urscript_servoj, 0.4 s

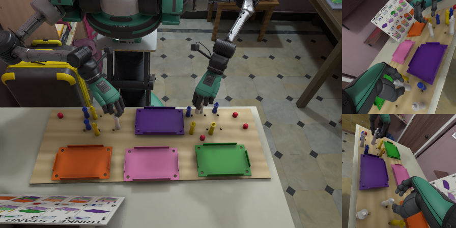R joints 76 40 -67 118 -116 70 -157, 456 -5 131, 0 -1 -100, 64 77 -1, 28, tips 15 25 124, 24 68 125, 6 69 125, -10 40 66, -21 39 60. L joints 66 101 -62 129 93 -46 -2, 416 314 127, 0 1 -100, -86 51 0, 9, tips 15 -34 124, 23 -58 125, 7 -57 125, -9 -40 59, -21 -40 54. Torso joints 219. Camera 1029 158 862, -60 5 -80, 1 100 5
servoj([1.3223, 0.7066, -1.1743, 2.0646, -2.0319, 1.2284, -2.7417]) # right
rq_move(180) # right
set_thumb([0.015, 0.025, 0.124]) # right
set_index([0.024, 0.068, 0.125]) # right
set_middle([0.006, 0.069, 0.125]) # right
set_ring([-0.010, 0.040, 0.066]) # right
set_little([-0.021, 0.039, 0.060]) # right
servoj([1.1438, 1.7654, -1.0769, 2.2511, 1.6205, -0.7984, -0.0347]) # left
rq_move(232) # left
set_thumb([0.015, -0.034, 0.124]) # left
set_index([0.023, -0.058, 0.125]) # left
set_middle([0.007, -0.057, 0.125]) # left
set_ring([-0.009, -0.040, 0.059]) # left
set_little([-0.021, -0.040, 0.054]) # left
set_torso([0.219])

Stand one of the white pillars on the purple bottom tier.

servoj([1.3223, 0.7080, -1.1738, 2.0677, -2.0324, 1.2287, -2.7400]) # right
set_index([0.024, 0.068, 0.126]) # right
set_middle([0.006, 0.068, 0.125]) # right
set_little([-0.021, 0.039, 0.059]) # right
servoj([1.1308, 1.4232, -1.0244, 2.1058, 1.4850, -0.9287, -0.0092]) # left
rq_move(255) # left
set_thumb([0.017, -0.049, 0.118]) # left
set_index([0.022, -0.049, 0.122]) # left
set_middle([0.006, -0.049, 0.121]) # left
set_ring([-0.010, -0.042, 0.056]) # left
set_little([-0.021, -0.041, 0.052]) # left
